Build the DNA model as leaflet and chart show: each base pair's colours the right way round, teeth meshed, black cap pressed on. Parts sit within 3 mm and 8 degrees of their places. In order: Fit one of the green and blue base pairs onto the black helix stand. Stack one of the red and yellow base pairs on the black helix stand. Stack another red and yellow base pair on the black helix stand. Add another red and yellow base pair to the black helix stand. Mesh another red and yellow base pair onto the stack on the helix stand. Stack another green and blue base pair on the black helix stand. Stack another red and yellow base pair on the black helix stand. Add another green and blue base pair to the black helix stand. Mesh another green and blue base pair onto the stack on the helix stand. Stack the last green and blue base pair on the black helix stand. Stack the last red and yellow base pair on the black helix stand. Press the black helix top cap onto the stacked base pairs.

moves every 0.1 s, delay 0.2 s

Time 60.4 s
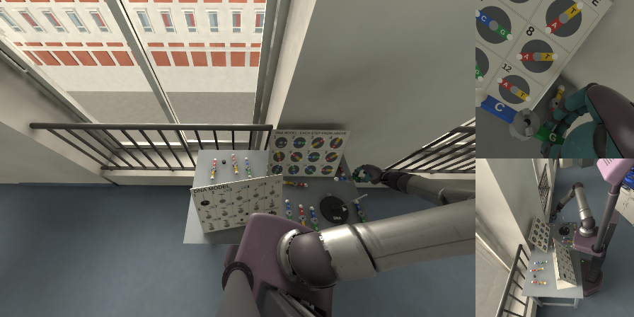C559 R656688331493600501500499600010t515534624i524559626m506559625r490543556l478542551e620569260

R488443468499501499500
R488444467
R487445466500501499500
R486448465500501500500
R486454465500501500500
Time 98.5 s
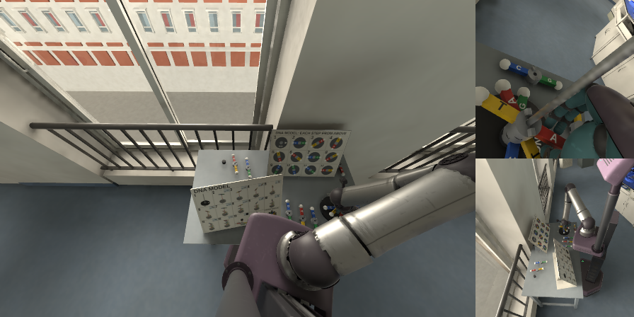C559 R633710293502600503594499467020t514529624i523564625m506564625r490541560l478541554e616573281

Rr500500502l500500502
R500497499r500500502
R499489498
R501480495500499500500r500500502l501500501
R512471488502499501500
R526468483503498502500r500499501l501500501
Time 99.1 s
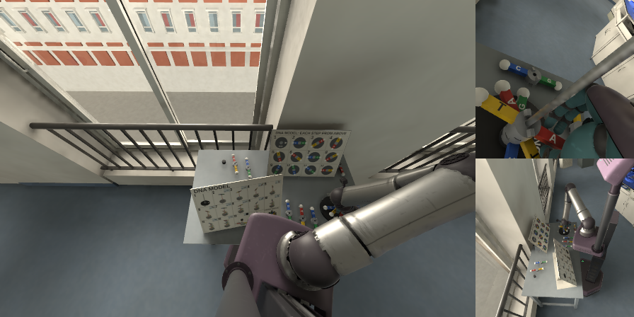C559 R633708292502600503594499467020t515529624i523565625m506564625r490541565l478540558e615570279

R542466486506496503500l500499501
R552468496507494504500e488472465
R556476513508492505500
R554486529508491506500
R545498544508492506500
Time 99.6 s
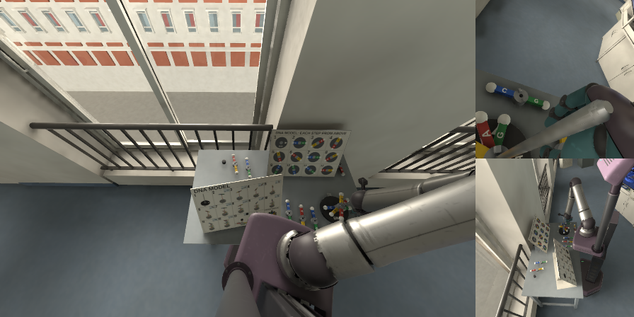C559 R648695289497599510596505472020t515529624i523565625m506564625r490540566l478539559e610558267

R536507555508493505500e507519526
R524515561507493505500e511526529
R516520563507494504500
R509523563506495504500
R505526563506495505500
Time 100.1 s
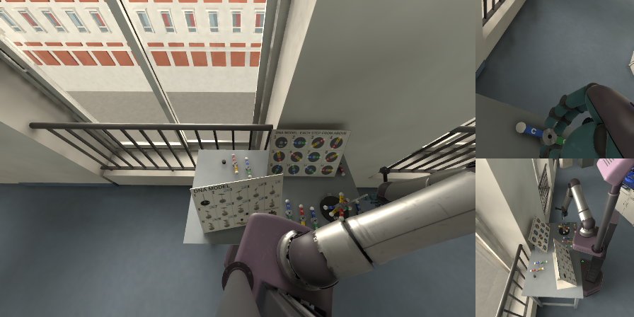C559 R664696310487597520597516484020t515529624i523565625m506564625r490540566l478539559e613565276

R503527562506495505500
R502528561506495505500
R501528562506495505500
R501527561506496504500
R501525555505496504500
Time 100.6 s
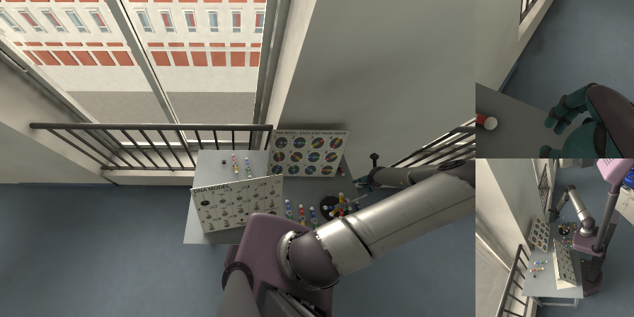C559 R666708337478594527597525493020t515529624i523565625m506564625r490540566l478539559e622584280

R500521547505497503500
R500516536504498503500
R500511527503498502500
R500507515
hold
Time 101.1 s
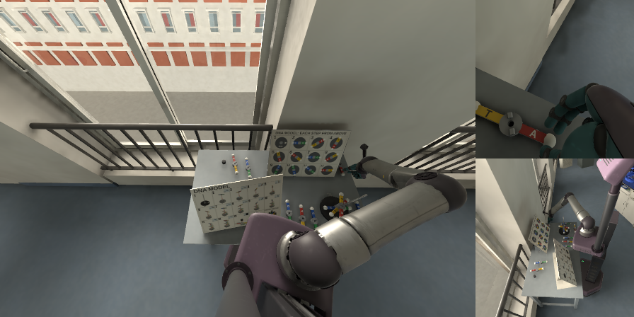C559 R667718359471590531595530500020t515529624i523565625m506564625r490540566l478539559e626603283

hold
hold
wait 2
R498498500
hold
hold
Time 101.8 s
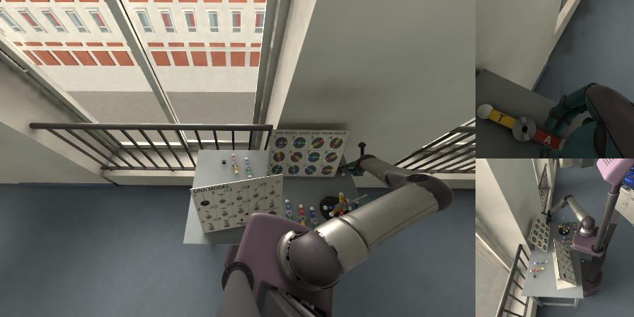C559 R667719361470590532595531501020t515529624i523565625m506564625r490540566l478539559e626605283

hold
R499510499
R499520499
R498525499
R499520500
hold
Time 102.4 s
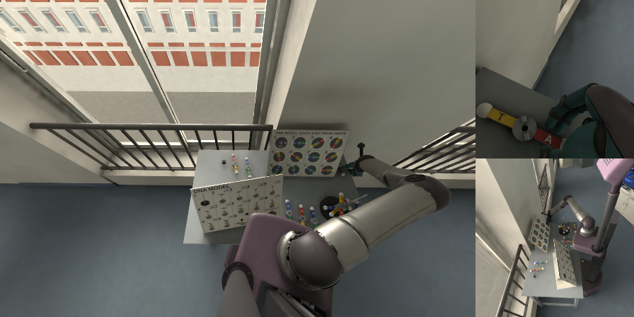C559 R666723362470590532595531501020t515529624i523565625m506564625r490540566l478539559e626609284

R499505499
Rm500502501
Rt500505500i500495500m500497501
hold
Ri500495500m500497501
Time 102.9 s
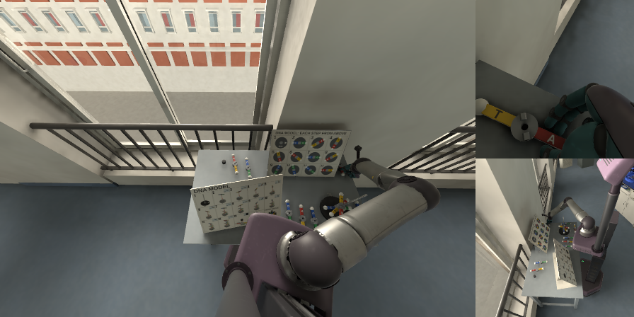C559 R667727362471590532595531501019t515529624i523565625m506562624r490540566l478539559e625612285

R498501499t500499500i500495500m500503501
Ri500495500
Rt500503499i500499499m500501500
Rt501509498i500500499m500499500r500500499l501500499
Rt501514497i499499499m500496500r500500497l501500497
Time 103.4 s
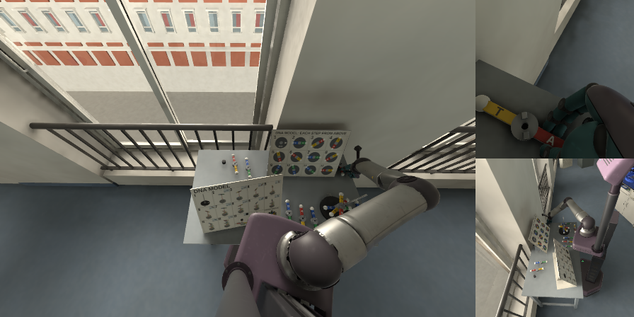C559 R667727362471590532595531501014t515530625i524557626m506560624r490540566l478539559e625612285

Ri499496499
Ri499495498m500496499r500500497
Ri499494498r500500497l501501497
hold
Rr500500497
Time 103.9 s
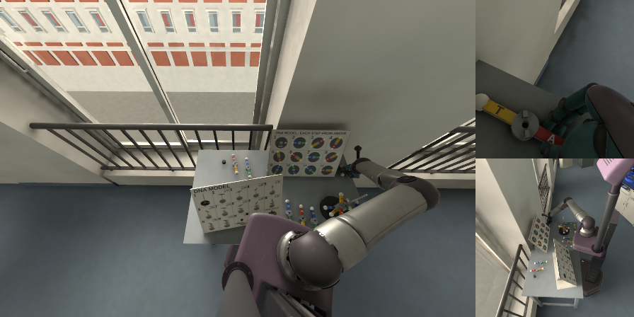C559 R667727362471590532595531501010t515534624i523559625m506559625r490540563l479539556e625612285

Rr500501497l500500498
hold
R498495499
R498485499i499495499r500501498l500501498
R498470494500500498500t501508498i500496499r500501498e498469499
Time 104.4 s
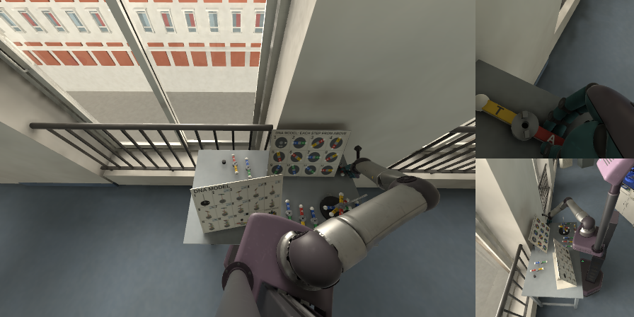C559 R667727362471590532595531501010t515533625i523559625m506559624r490540559l479540553e625612285

R498456485499500494500t500506498i500496499e491447503
R495448474498499490500r500501499l500501500
R493445465498498487500t500507498r500502499
R491446459498498487500t500507498
R489449456498498488500t500508498e463434507
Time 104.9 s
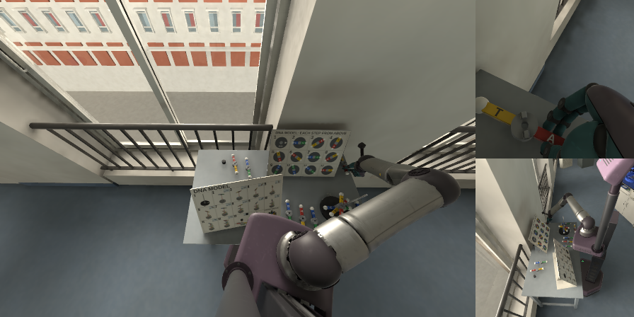C559 R666712356477592531597523502011t515533624i524559626m507559625r490542557l478541551e620589287

R487452456498498490500t501509497i499495498e477445484
R485452455499497490500t501510497m499495498
R483451453499496490500l500500499
R482450453499495490500
R480450454499495491500m500495498
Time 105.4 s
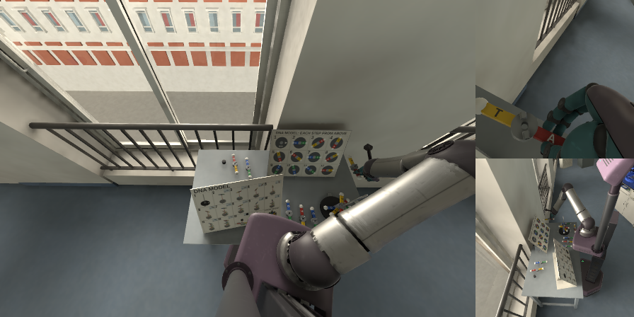C559 R662691338493596528600506505010t515534624i524559625m506559625r490543556l478542551e610564279

R480450454499494493500
R480450454499494495500
R480451453499493497500
R480451453499492500500
R481452453497491506500
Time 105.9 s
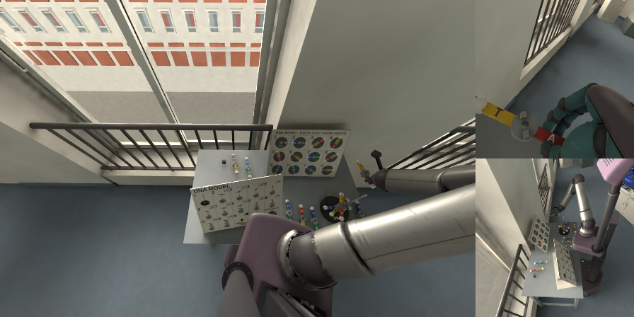C559 R654669318502597526599495513010t515534624i524559625m506559625r490543556l478542551e598545259

R481454454496490510500
R483459459496490513500
R485465465496491513500
R489473474497493511500
R492481482497495509500
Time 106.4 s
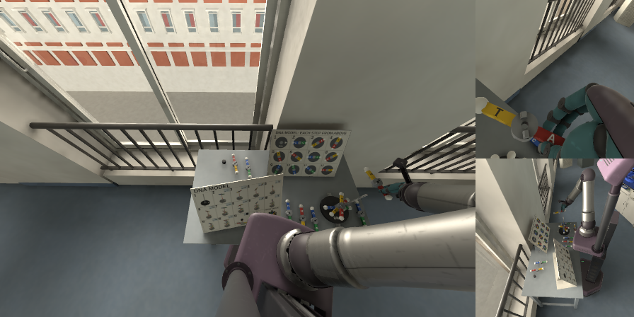C559 R646650299489597521596505526010t515534624i524559625m506559625r490543556l478542551e574532251

R496490489t500508498
Rt500506499i499496499m500496499
Rl501500501
Rt500506498
Ri499497499
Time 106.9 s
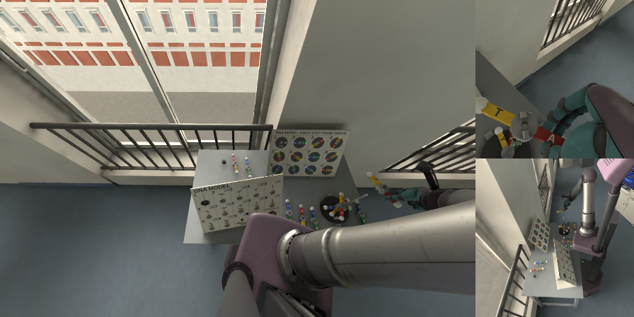C559 R643644293479596517594515531011t515533624i524559625m506559625r490543556l478542551e569530252

hold
hold
hold
R500500500
hold
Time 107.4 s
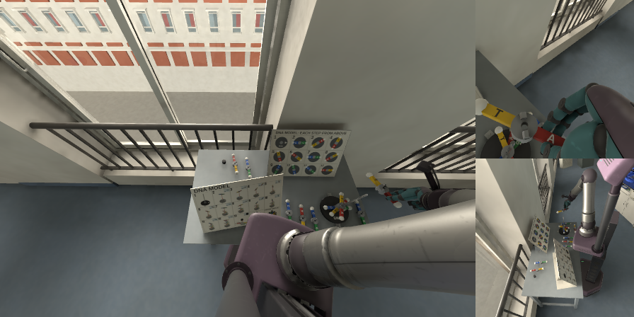C559 R643644293479596517594515531011t515533624i523559625m506559625r490543556l479542551e569530252

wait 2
R496504499501501500500
R492509498502501500500
R489513497503501500500
R489514497504501499500
R492517498
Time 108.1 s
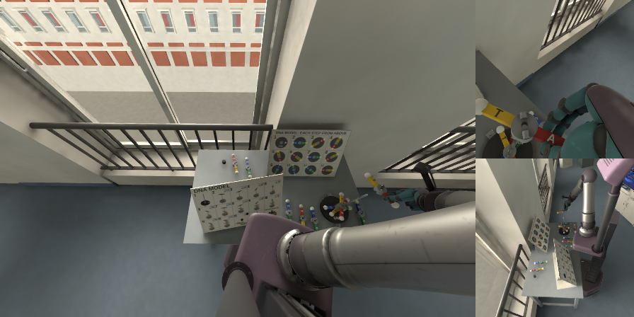C559 R642647293479596519594515530011t515533624i523559625m506559625r490543556l479542551e570531251

R496519498
R499518499
R499515499
R499513500
R499513500
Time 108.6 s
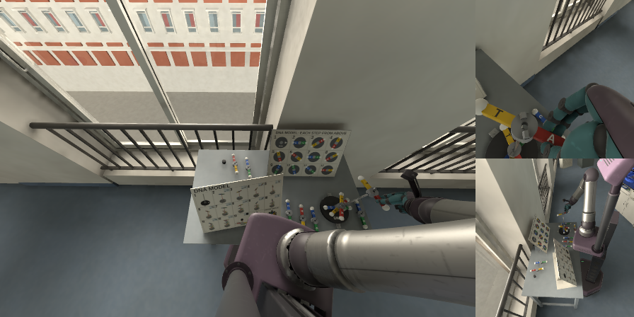C559 R640654293480595522594513530011t515533624i523559625m506559625r490543556l479542551e576533247

R500512500t499506499m500496498
R500512499
R499512500
R499512500
hold
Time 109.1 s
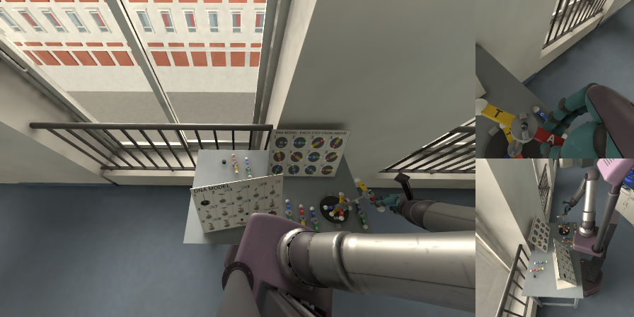C559 R640659293479595522594514530011t515533625i523558625m507559625r490543556l479542551e582535244

hold
hold
hold
R500508499
R500517499
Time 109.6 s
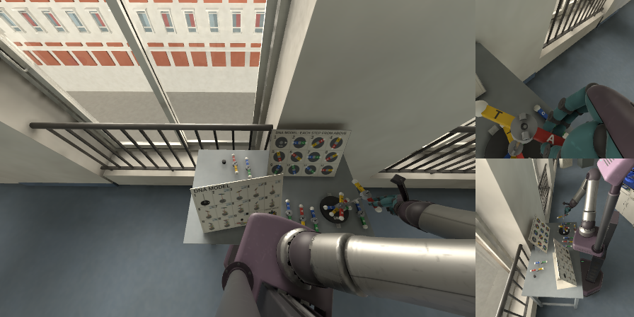C559 R640662293479595522594514530011t515533625i523558625m507559625r490543556l479542551e586537241

R500529499500501500500
R500537499
R499544500e551546463
R499548500e551554463
R499551500e549560466
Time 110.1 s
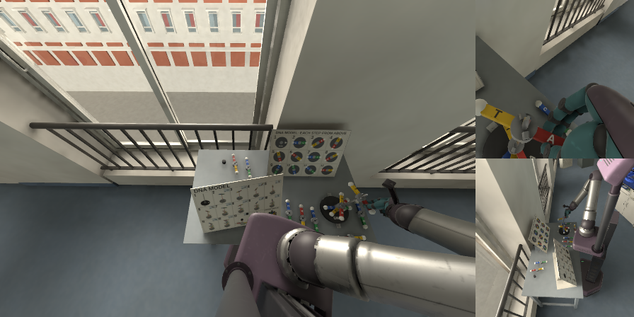C559 R640674293479595522595514529011t515533625i523558625m507559625r490543556l479542551e600548230

R499551500500501500500e543561472
R499548500e536559478
R499543500
R499535500
R499528500
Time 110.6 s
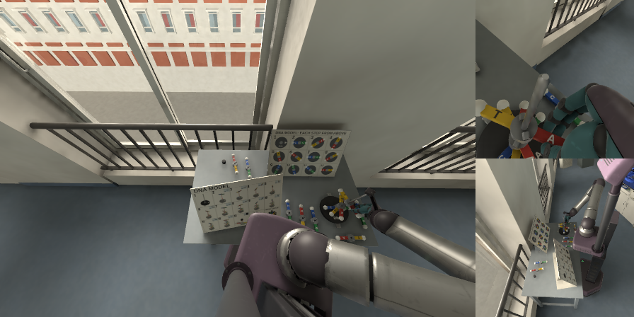C559 R640694293479595522595514529011t515533625i523558625m507559625r490543556l479542551e616568220

R499519499
R499512499
hold
Rt501506498i500498499
hold
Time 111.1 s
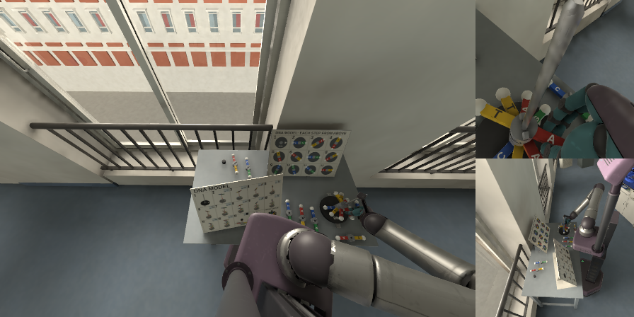C559 R640704293479595522595514528011t514533625i523558625m507559625r490543556l479542551e622582217

hold
hold
hold
R498499500
hold
hold
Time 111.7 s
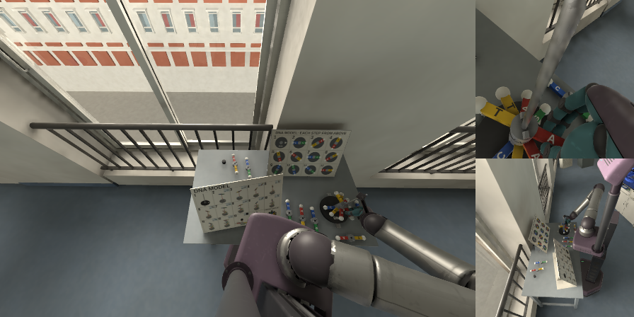C559 R640704293479595522595514528011t515533624i524558625m507559625r490543556l479542551e622582217

hold
R499500500t500505499i500498500m499497498
Rt500502500i500499500m500499500
Rt500499500i500501500m500501500
Rt500497500i500503500m501503500
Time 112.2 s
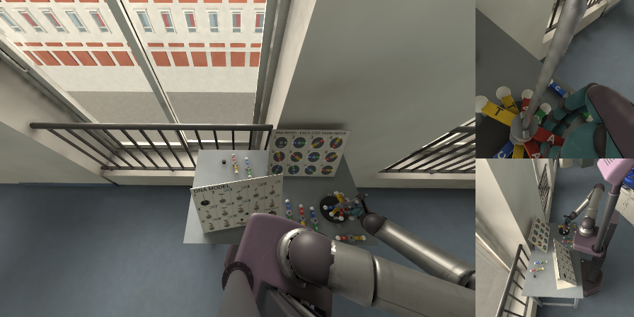C559 R639704293479595522595514528011t515532624i524559625m506559625r490543556l479542551e622582217

Rt500496500i500504500m500504500
hold
Rt500499500i500503500m500503500r500498503l500499501
Rm500502500r500499503l500498505
Rr500498507l500499504
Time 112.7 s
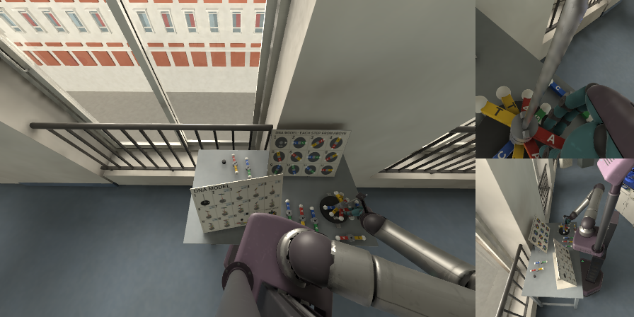C559 R639704293479595522595514528019t515529625i524563625m507563625r490543557l479541552e622582217

R499499500i500501500l500499503
Rr500500504l500500502
Rr500500502
R499497500r500500502l500500502
R499489499
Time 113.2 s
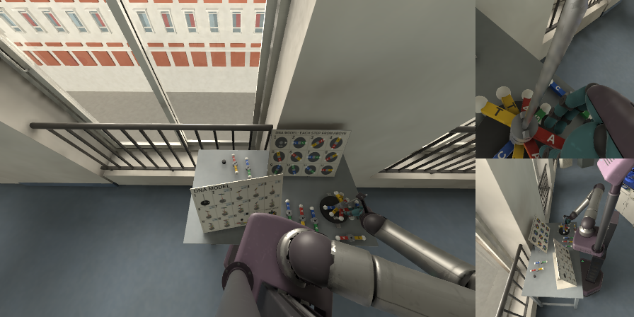C559 R639704293479595522595514528021t515529624i524564625m507565625r490541564l478540557e622582217

R502479498500500499500l500500502
R511467501501501495500r500499501
R523460506501503491500l501500501e485472501
R533457516502503487500l501499501e489477506
R538458526502504485500e495483514
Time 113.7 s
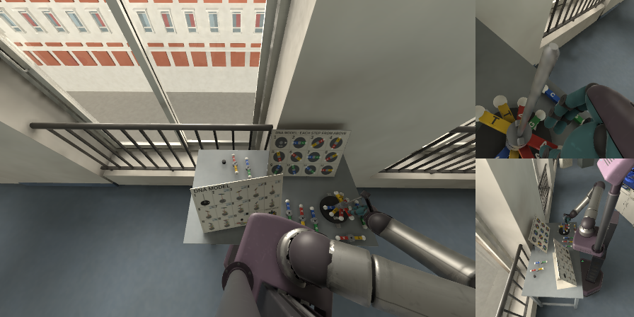C559 R643695293484596523596509527021t515529624i524564625m507565625r490540566l478540559e618574218

R533460539502504485500e501487524
R523464548502504486500e505491533
R503470554501504488500e508495540
R484477557500504490500e509498546
R464487554499503493500e510503549
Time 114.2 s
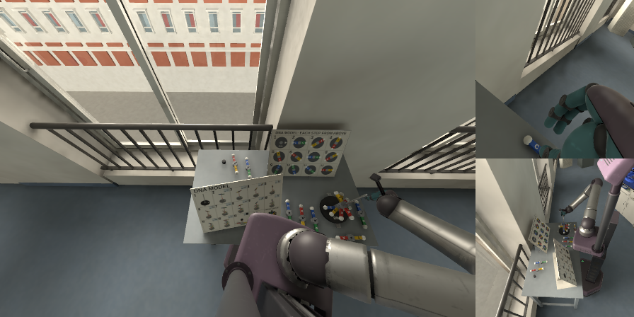C559 R656679309505597525597489522021t515529624i524565625m507565625r490540566l479539560e618568228

R452496549499502495500e510507552
R444503543499502497500e509510554
R441506538499502498500e508514555
R438509534498502499500e506517557
R437510531e503520557
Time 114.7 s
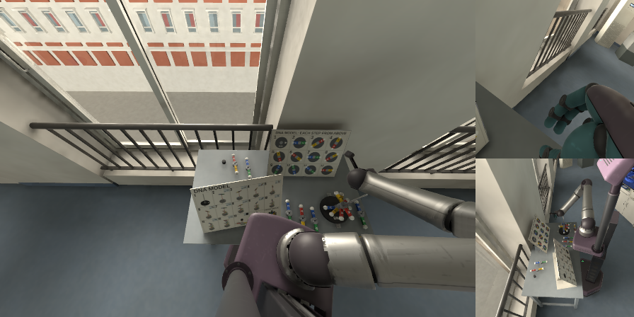C559 R637677330513596524597482518021t515529624i524565625m507565625r490540566l479539560e622570250

R436512528498501500500e499521559
R436513526498501500500e495523561
R435513524498501501500e490524561
R434513522498501501500e486526561
R434514520e482527560
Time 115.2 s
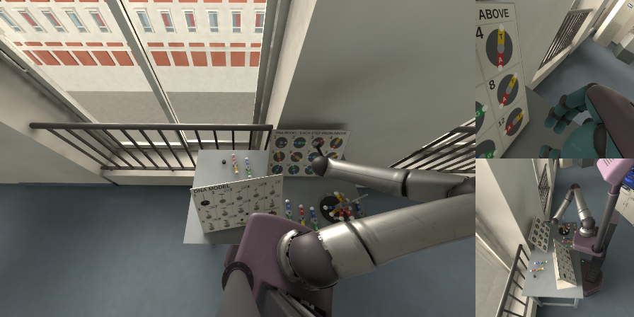C559 R611682342514597521597482517021t515529624i524565625m507565625r490540566l479539560e622580275

R433514518498500501500e479529558
R433515516498500502500
R433516514498500502500
R433517512498500502500
R433518511498500503500e464532547
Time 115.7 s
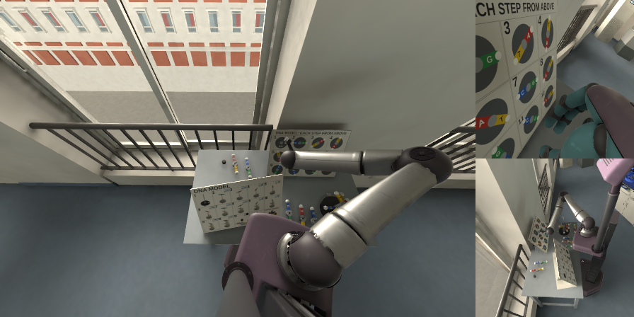C559 R582688350512598518597485517021t515529624i524565625m507565625r490540566l479539560e612592300

R433518509498500503500
R434519507498499503500
R434520506498499503500
R435522507498499503500e453531533
R435523508498499503500e452533529
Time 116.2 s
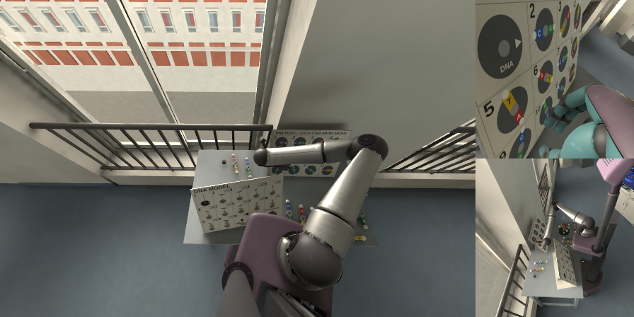C559 R554696354509599515598489517021t515529624i524565625m507565625r490540566l479539560e595604319

R436524508498500503500e451533525
R436525509498499504500
R437525509498499504500
R437525510498499504500
R439525510498499504500e446528510
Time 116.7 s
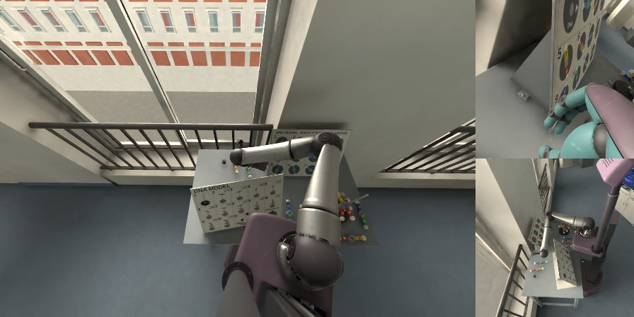C559 R526706359504599511598494519021t515529624i524565625m507565625r490540566l479539560e573617330

R444524510e450525506
R452521508499499503500e456521503
R463516506e465516501
R474511504499500502500e477513499
R485506502500500502500e487509499
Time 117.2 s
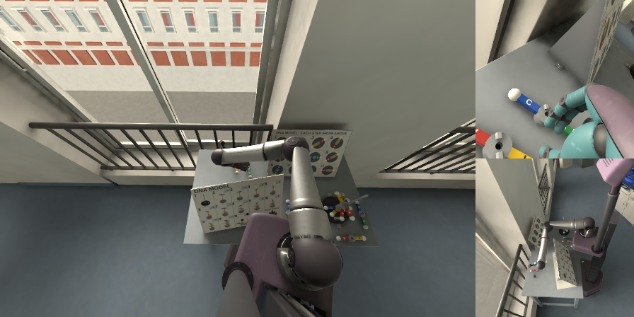C559 R503717363500600509598498520021t515529624i524565625m507565625r490540566l479539560e553627333

Re493503500
hold
hold
hold
hold
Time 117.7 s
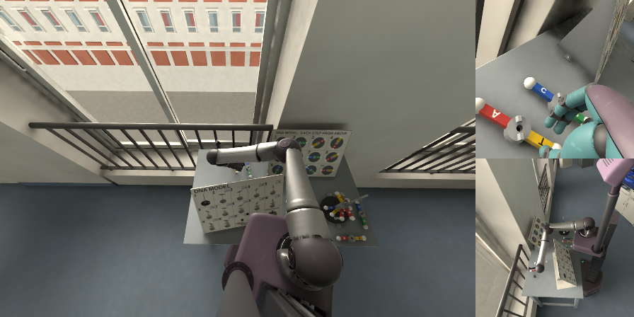C559 R499718364498600509598500520021t515529624i524565625m507565625r490540566l479539560e550629333

hold
hold
R502498498
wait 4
R500510500
R500521501
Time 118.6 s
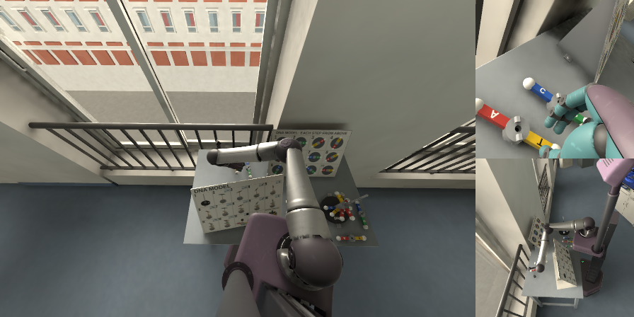C559 R499718363498600509598500520021t515529624i524565625m507565625r490540566l479539560e550628333

R500525500
R501520499
R501511499
hold
R500501499500500500500
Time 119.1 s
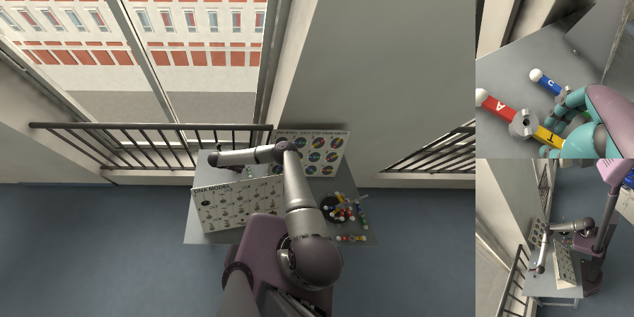C559 R499726364498600509598500520021t515529624i524565625m507565625r490540566l479539560e548633332

Rt500505500i500495500m500495500
hold
Rt500505500i500495500
Rt500505500i500495500m500495500
Rt500500499i500499500m500495500
